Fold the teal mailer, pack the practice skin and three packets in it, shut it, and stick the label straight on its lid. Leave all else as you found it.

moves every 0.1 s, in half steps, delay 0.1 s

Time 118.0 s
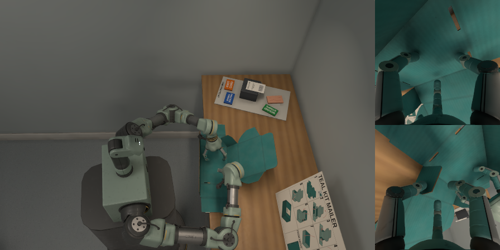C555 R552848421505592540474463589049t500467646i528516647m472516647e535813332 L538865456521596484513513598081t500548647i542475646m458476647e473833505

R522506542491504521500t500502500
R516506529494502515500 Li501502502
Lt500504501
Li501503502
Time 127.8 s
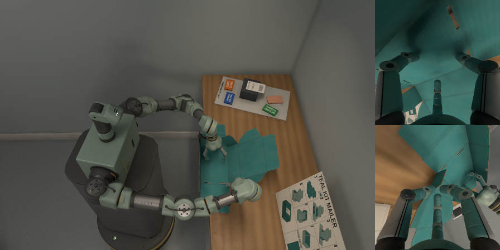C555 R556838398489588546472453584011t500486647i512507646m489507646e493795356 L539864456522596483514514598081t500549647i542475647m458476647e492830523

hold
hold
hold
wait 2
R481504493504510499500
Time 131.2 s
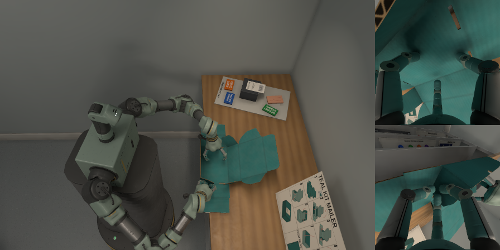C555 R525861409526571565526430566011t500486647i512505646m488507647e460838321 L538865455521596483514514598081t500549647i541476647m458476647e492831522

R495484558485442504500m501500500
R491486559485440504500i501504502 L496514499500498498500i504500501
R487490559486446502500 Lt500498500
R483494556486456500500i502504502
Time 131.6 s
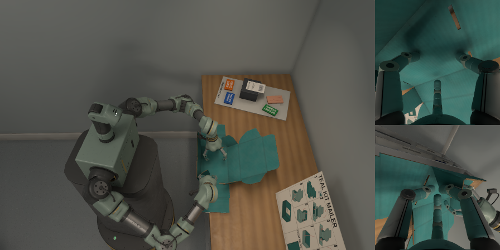C555 R524859418503577564503436577011t500486647i511506646m488507647e472830330 L539865456521596483514514598081t500549646i542476646m458476647e491831522

R486496540490472498500
hold
R495498507 Lt500499501i504500502
hold
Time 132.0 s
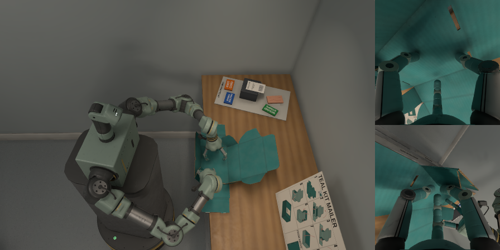C555 R521859425493580559490440580012t500486647i512508647m488507647e479826338 L539865456522596483513514598081t500548646i542475646m458476647e492831522

hold
Ri502501500
Li504500501
Ri502500500
R500498500 Lt500499500
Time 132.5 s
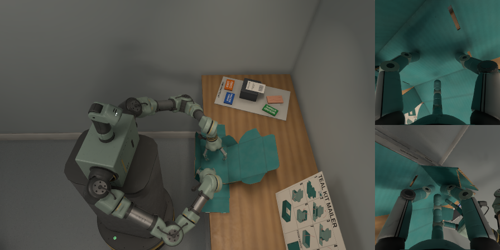C555 R521859425493580559490440580012t500486647i512508647m488507647e479826339 L539865456522596484513514598081t500548647i542476647m458476647e492831522

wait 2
Li505500501
Ri501500500
hold
Ri500499500
R491500505
R477504515498496500500
R470508522
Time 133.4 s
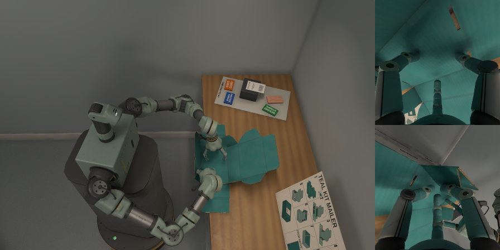C555 R521859425493580559490440580012t500486647i512507647m488507647e479826339 L539865456522596484513514598081t500548647i542476647m458476647e492831522

R477504517498496500500
R487502508
Ri501501501 Lt500500499
hold
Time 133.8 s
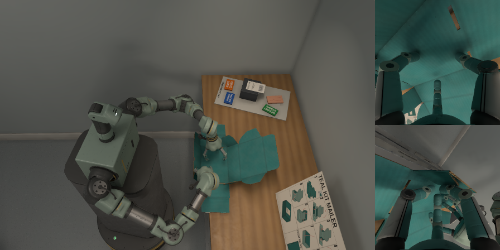C555 R518860428492581558489441580011t500486647i512506646m488507647e479826340 L539865456522596484513514598081t500548647i542475647m458476647e492831522

hold
hold
Lt500500501i506500501
hold
hold
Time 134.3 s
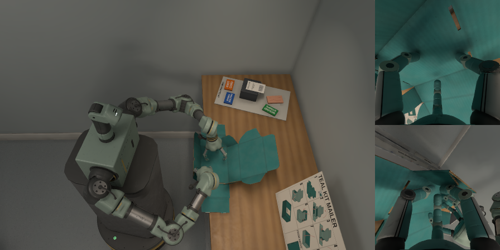C555 R518860428492581558489441580011t500486647i512507647m488507647e479826340 L539865456521596483513514598081t500549646i542476646m458476647e491831522

Lt500500501
hold
hold
Li506500501
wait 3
Li507500501
hold
hold
R507496491502502500500e498506502 Li507499501
R525490472504508501500i502501500 Lt500501500
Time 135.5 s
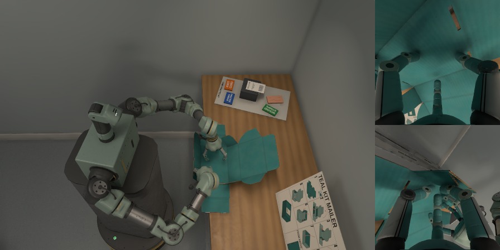C555 R518860428492581558489441580011t500486647i512507647m488507647e479826340 L539865456522596484513514598081t500548647i542476646m458476647e492831522

R532488448510524502500
R521492428514548500500
R507500418518568499500
R500500413521580495500
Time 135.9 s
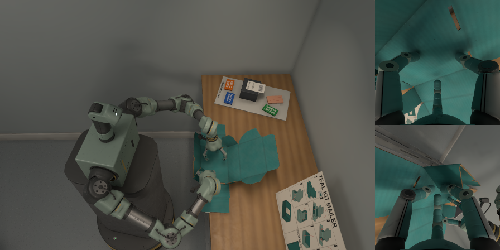C555 R522859421499578562499438578012t500486647i513508647m488507647e476828334 L539865456522596484513514598081t500548646i542476646m458476647e492831522

R497498427519570495500i499499500
R497496453513546496500
hold
Li508499502
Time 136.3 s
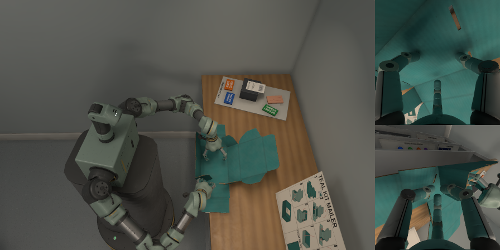C555 R523859409526571565526430566012t500486647i513507647m488507647e462835320 L538865455522596484513514598081t500549646i542476646m458476647e491831522

hold
hold
Li508498502
Li508498501
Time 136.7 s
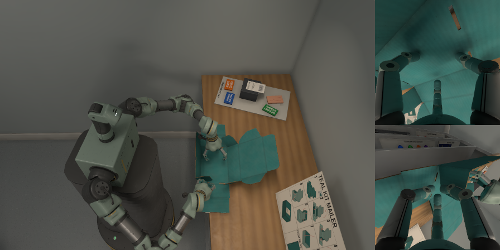C555 R523859408528571565528429565012t500486647i512507647m488507647e461835320 L538865456521596483513514598081t500549646i542476647m458476647e492831522

Re505488495
Re511466481
R500498500e517446472 L496514499t500500501
Re521434471
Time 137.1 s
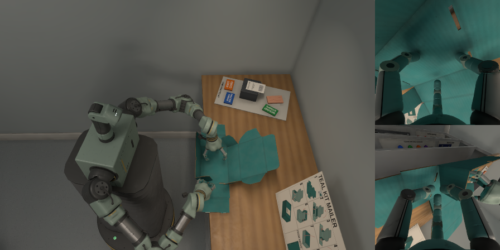C555 R523859408528571565528429565012t500486647i512507647m488507647e461834319 L539865456521596483513514598081t500549646i542476647m458476647e492831522

Re520430473
Re520430477 Li509498501
Re521428481
Re523428485 Lt500501500i509497501
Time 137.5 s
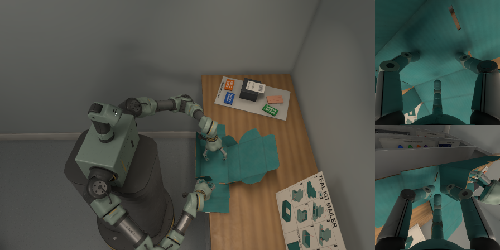C555 R523859408528571565528429565012t500486647i512507647m488507647e465822314 L539865456522596484513514598081t500548647i542476647m458476647e492831522

Re520430487
R493496483502502500500e505438479
R485490457e478456460
R459486455507506497500
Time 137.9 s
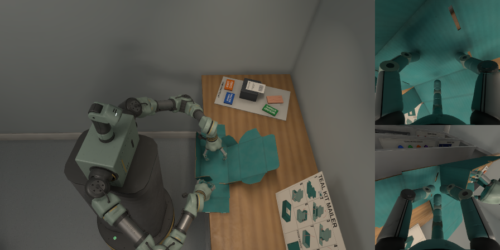C555 R523859407529570565528429564012t500486647i512507647m488507647e467811311 L539865456522596484513514598081t500548647i542476647m458476647e492831522

R426484478511510496500
R402486507513514492500
R391486525515516492500
R406494546515516492500
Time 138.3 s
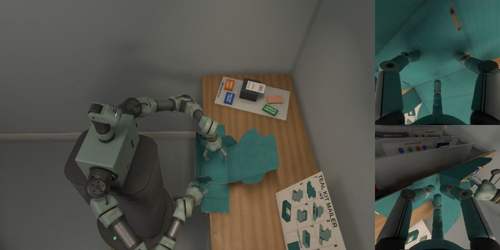C555 R511856403535566567530425559012t500486647i512507647m488507647e459811303 L539865456522596484513514598081t500549647i542476647m458476647e491831522

R432508572511514494500
R457520594509512495500
R469528606507512497500 Lt500501500i510497501
R484520587505510497500
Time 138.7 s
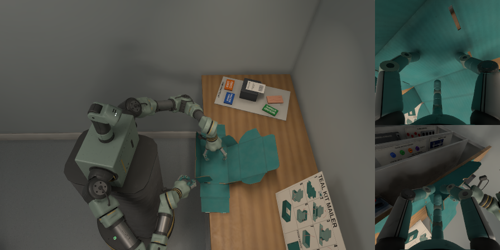C555 R500858415542560568532420551012t500486647i512507647m488507647e455824306 L539865456522596484513514598081t500549647i542476647m458476647e491831522

R502504551
R519490519
R530484503 Lt500502500
R533484499
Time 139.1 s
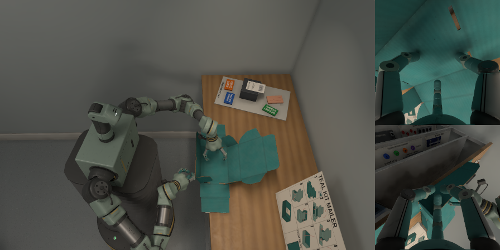C555 R500859424545559567532419549012t500486647i512507647m488507647e459834316 L539865456522596483513514598081t500548647i542476647m458476647e492831522

R533484499
R533486499 Li510496501
R533488499
R517492495m499500500
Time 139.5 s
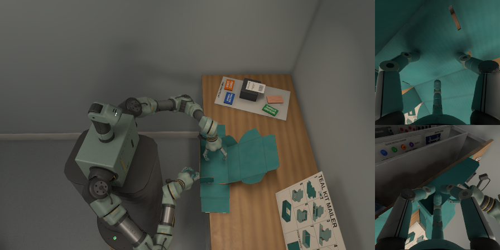C555 R506857424545559567533419549011t500486647i512507647m489507647e462830317 L539865456521596483513514598081t500549646i542476647m458476647e491831522

R489498490
R464504486
R450508484 Lt500502501
R459516465507516495500
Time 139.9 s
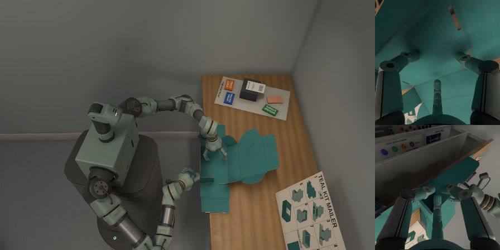C555 R504857422545559567533419549012t500486647i512507647m488507647e462830315 L539865456521596483513514598081t500549646i542476647m458476647e491831522

R478524434515538484500
R497532406522560475500
R505534391525570470500 Li510496500
R512540397523576467500
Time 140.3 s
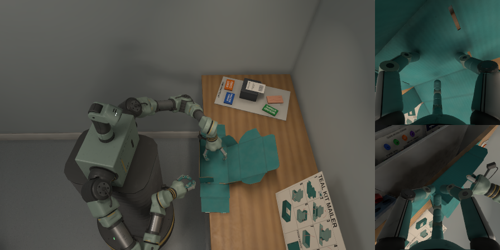C555 R502861411564548560534413534012t500486647i512507647m488507647e446841311 L539865456522596484513514598081t500548647i542476647m458476647e492831522

R518552410521578467500 Li511496500
R528572438517580468500e355620609
R534586465511576471500 Lt500502500
R526568488505556481500
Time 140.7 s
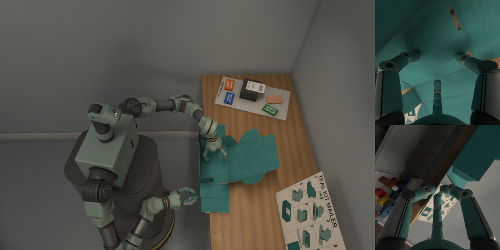C555 R507870396591529530527404509012t500486647i512507647m488507647e417860318 L539865456522596484513513598081t500549647i542476646m458476647e492831522

Li511496501
R504514501
hold
R500500500
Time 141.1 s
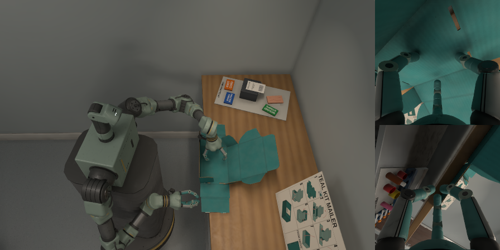C555 R509877395597523512522403503012t500486647i512507647m488507647e408870333 L539865456522596484513514598081t500548646i542475646m458476647e492831522

hold
hold
Re520492487 Lt500503501
Re535484473
Re548478465
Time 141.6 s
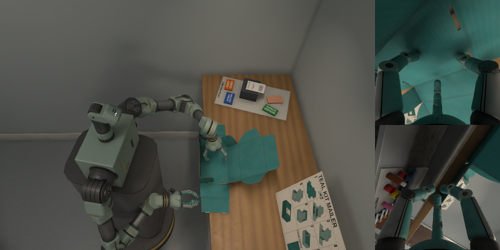C555 R509877395597523512522403503012t500486647i512507647m488507647e409870333 L539865456522596484513514598081t500548647i542476646m458476647e492831522

Re550476465
R506504499500504498500e542484480 Lt500503500i511496502
R512508500500506498500
R518510499500508498500
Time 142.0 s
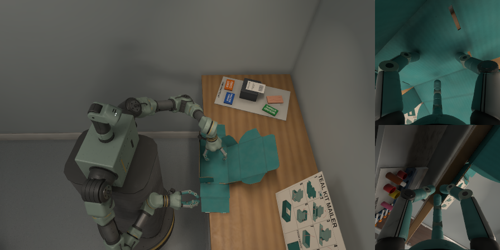C555 R510877395597522511522402503012t500486647i512507647m488507647e416866328 L539865456522596484513514598081t500549647i542476646m458476647e492831522

R522508499500508498500
R527504498
R529500498502504498500
R529498498 L496514497i511495501
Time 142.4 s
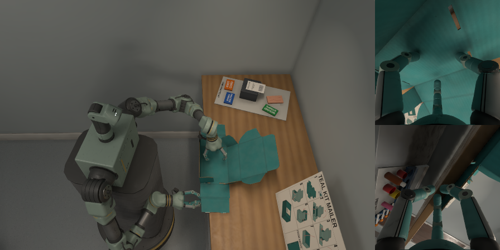C555 R514878395598521507521402502012t500486647i512507647m488507647e419867331 L539865456521596483513514598081t500549647i542476647m458476647e492831522

R528498500
R522496499500500500500
hold
Lt500501500
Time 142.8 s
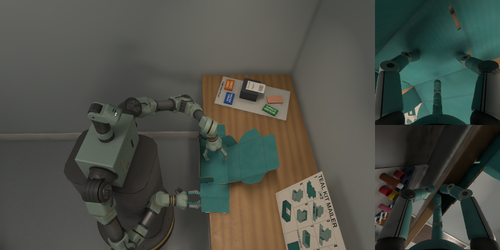C555 R518878395598520507520402501012t500486647i512507647m488507647e422867332 L539865456521596483513514598082t500549647i542476647m458476647e492831522

Li511495500
hold
Ri499501500
R498494498500498500500t500494500i505504500m495503500
R499486496500496500500t500486500i513510500m488507500 Li510495501
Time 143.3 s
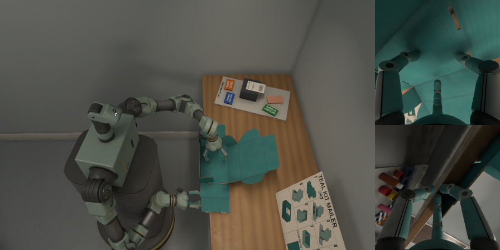C555 R519878395598520507520402501012t500486647i512506647m488507647e422867332 L539865456521596483513514598082t500549646i543476646m458476647e492831522

R499476492500492500500t500479500i523515499m481511500 Lt500501501
R500468488500490502500t500475500i532520497m477513500e518474462
R502460486499484504500t500480500i532520496m481511500
R507452483499472508500i526518496
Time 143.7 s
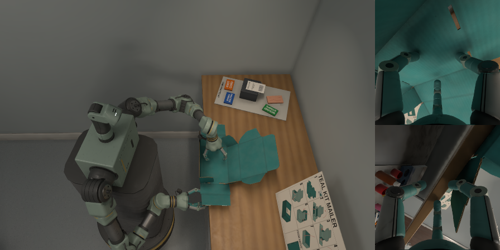C555 R519875393597521511521402503060t500462647i535519645m468518647e423865328 L539865456522596484513514598082t500549647i543476646m458476647e492831522

R513444482498456512500i517513497
R519434481496442514500
R523428483496436515500i504505500
R524424490493438517500i500502501 Lt500501500
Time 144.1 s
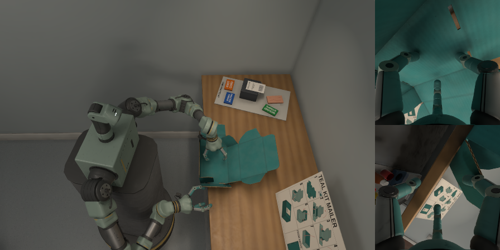C555 R521866391590527535525404511087t500454647i553531643m460523647e430852313 L539865456522596484513513598082t500549647i543476646m458476647e492831522

R525422498491442517500i496499502
R525426506489448517500i494497503
R524432512490452515500i493496503 Li509494501
R525438518490454513500i493496502
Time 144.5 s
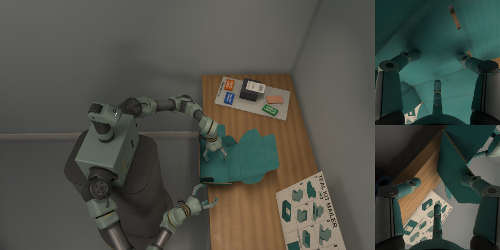C555 R525854392571537560528407525083t500454647i549529645m459523647e444825299 L539865455522596484513514598082t500549647i543476646m458476647e492831522

R525442522490456511500i493496502
R524446528488456510500i495497501
R524448530484456510500i496498501
R525450536480452509500
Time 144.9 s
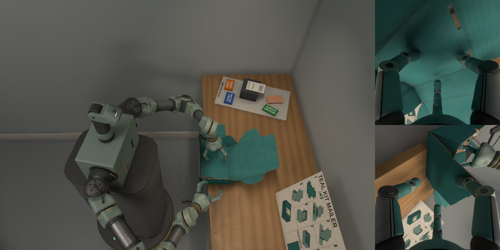C555 R528846397550545574525411537076t500454647i540523647m459523647e458796299 L539865456522596484513514598082t500549647i543476646m458476647e492831522

R527454545476444510500e602294652
R528460555472440510500i501501500e591336670 Lt500500499
R521474562468442509500e575392666 Lt500500499
R514488565468450509500i502502500e560442643 Lt500499500
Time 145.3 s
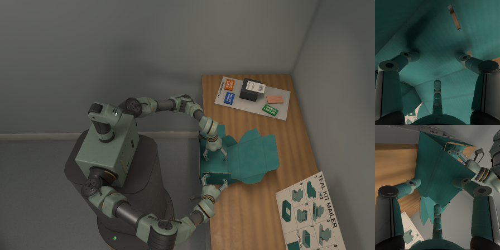C555 R532839405523556579515417554075t500454647i538522647m459523647e475763320 L539865456521596484513514598082t500549646i543476646m458476647e492831522

R510502562470460507500i502502500e548476619 Lt500500501
R508510554473472504500i503502500e537490599 Li508494501
R505516543471484502500e527492583
R501518535471492502500i503501500e519488574 Li508495501
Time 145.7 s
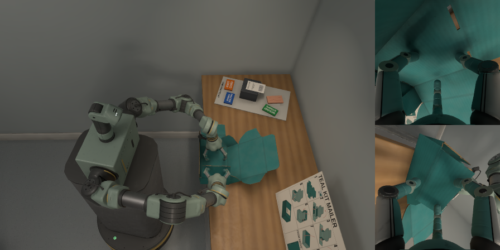C555 R533840414504570572504428570076t500454647i539523647m459523647e483755341 L539865456521596484513514598082t500548647i543475646m458476647e492831522

R501520531469498501500i503501500e515486573
R500520524474500500500e512488567
R499514516i503500500e508496542
Ri502499500e505500521
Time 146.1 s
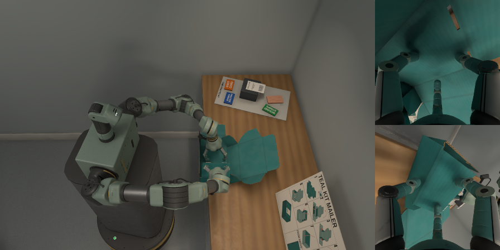C555 R534843419502580559502440580077t500454647i540525647m460524647e486752353 L539865456522596484513514598081t500548647i543475646m458476647e492831522

R498502500496500499500
Ri502498500 Lt500502500i508496502
R498500500
Ri501498500m500499500 Lt500498500i503499501m502501500
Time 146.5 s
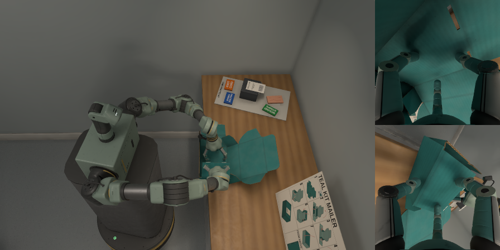C555 R534844419502582557502443582078t500454647i541524646m459524647e486752355 L539865456522596484513514598082t500548647i543475647m458476647e492831522

L494506497t500489500i492505500m509506500
L494498497t500488500i490506500m510506500
Ri500498500 L496488497t500488500m511506500
Ri499498500m501499500 L498478500t500488500i490507500m511506500
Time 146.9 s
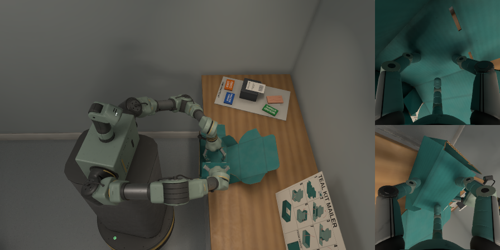C555 R534844419502582557502443582078t500454647i542524646m460523647e486751356 L538865455521596484513514598065t500539647i537478647m466480647e492831522

L497446504t500489500i489506500m509505500
Ri498499500 L497416508t500495500i491505500m505503500
L504396515500502502500t500496500i495503500m503502500e530430513
Ri498499500 L511394522499504508500t500496499i496503498m505503498e528428513
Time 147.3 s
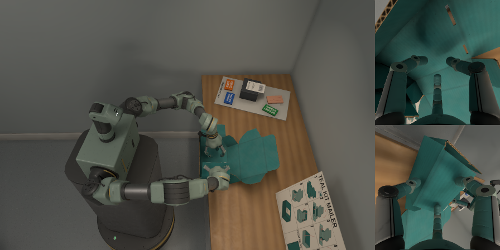C555 R534844420502582557502443582077t500454647i542523646m460523646e486751356 L538856456522596484513514598043t500529647i526485647m475485647e494825524

Ri497499500 L535418536497512520500t500485495i484509493m518510492
L561446552492518535500t500499500i499501500m501500500
Ri497500501 L575470561491522543500t500504501m496498502
L577480561491524545500
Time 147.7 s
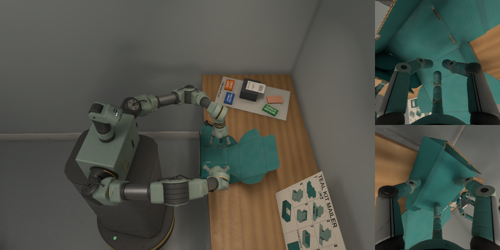C555 R534844419502582557502443582077t500454647i541523646m460523646e486751356 L545844463508598480518518597025t500521645i518490644m484490644e498814525

L570484556491522541500
Rm500501500 L558486546493518533500
L545488535494514525500
L538490530495512521500e536452439
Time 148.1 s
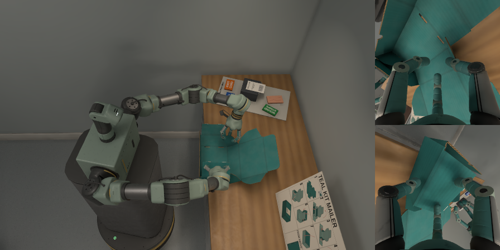C555 R534844420502582557502443582076t500454647i540524647m460523647e486751356 L556842472482595476524528593038t500527646i523487646m477487647e505805518

L534492528497512520500e535446431
Ri499499500 L534492528497510518500e542442414
L523492522498508514500e533454420
Ri499499499 L510492512
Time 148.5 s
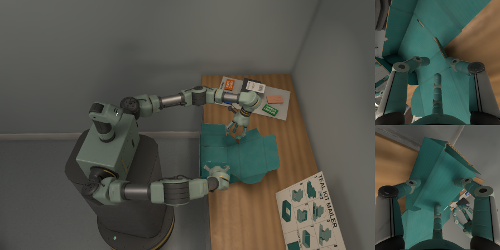C555 R534844420502582557502443582076t500454647i540524647m460523647e486751356 L562841477469592475527534590038t500527646i523487646m477487647e511797508

hold
hold
Ri500499500m499500500
Ri501500500
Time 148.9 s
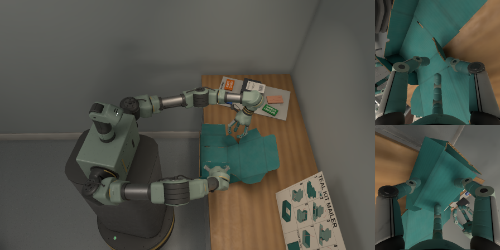C555 R534844420502582557502443582075t500454647i539523646m460524646e486751356 L563840478467591475527535590038t500527646i523487646m477487647e513794503

hold
Ri502500501
L492496497
hold
Ri502500500
hold
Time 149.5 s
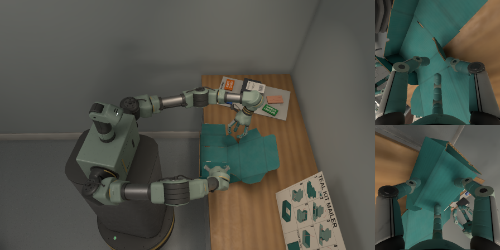C555 R534844419502582557502443582076t500454647i540523647m460523646e486751355 L563840478467591475527535590038t500527646i523487646m477487647e513794503

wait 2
L488510496
L485526494
L481538491
L481542491
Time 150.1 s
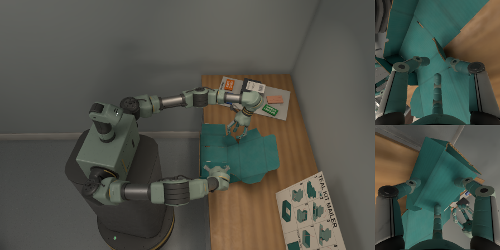C555 R534844419502582557502443582077t500454647i540523646m460523646e486751355 L562842478467591475527535590038t500527646i523487646m477487647e512795504

L481540491
Ri502500501 L483538491
L487526494
L491512494
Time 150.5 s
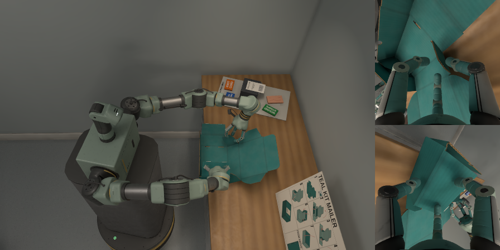C555 R534844420502582557502443582077t500454647i540523646m460523646e486751355 L560850476467591475527535590038t500527646i523487646m477487647e510801507

Ri501500500
L494498497500500500500
L496496499
hold
Ri500499500
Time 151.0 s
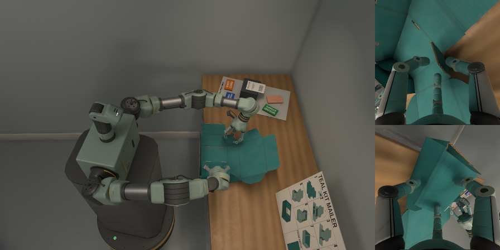C555 R534844420502582557502443582077t500454647i541524647m460523646e486751356 L559852476466591475527535590038t500527646i523487646m477487647e510803507

hold
Lt500495500i496502500m505502500
L496498499
L496498501i496502500m505503500
Ri499499500 L497498504t500495500i496502500m505503500
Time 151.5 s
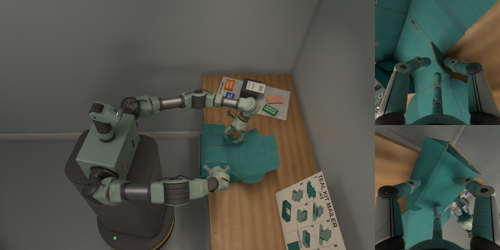C555 R534844420502582557502443582077t500454647i541524647m460523646e486751356 L560852476466591475527535590031t500523646i521488647m480488647e510803507

L497498504t500495500i496502500m505503500
L497498504i496502500m505503500
Lt500495500i496502500m505503500
L498498502t500495500i496502500m505503500
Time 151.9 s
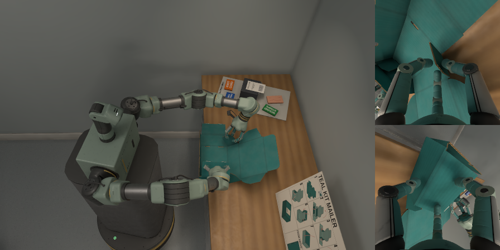C555 R534844420502582557502443582077t500454647i541524647m460523646e486751356 L560852477466591475527535590020t500518646i516491647m485491647e510803507

L497498504i496503500m505503500
Lt500495500i496503500m505503500
L495498503t500495500i495503500m505503500
Lt500495500i495502500m505503499
